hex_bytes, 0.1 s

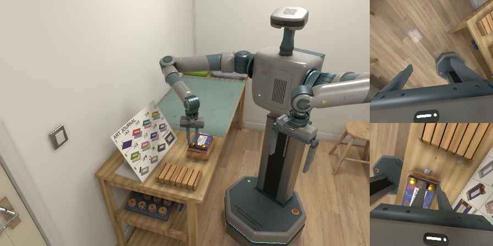R 7 910 1186, 0 100 -1, -99 0 15, 33. L 361 664 742, 0 100 0, -65 0 76, 128. Base. Camera 1013, -2 55 84, 100 4 0

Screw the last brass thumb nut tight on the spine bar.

8017FA7FD800800800BCA800800800800800800000800800800
